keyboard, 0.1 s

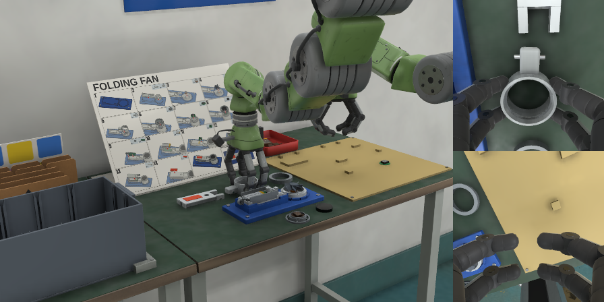R 259 422 1408, 0 100 0, 97 0 22, 17, tips 18 -17 130, 18 17 130, -18 17 130, -18 -17 130. L 34 524 1361, 0 100 0, -52 0 85, 42, tips 19 29 146, 18 -29 146, -18 -29 146, -18 29 146. Base. Camera 1327, -1 31 95, 100 3 0

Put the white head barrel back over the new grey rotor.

L> r10 x15
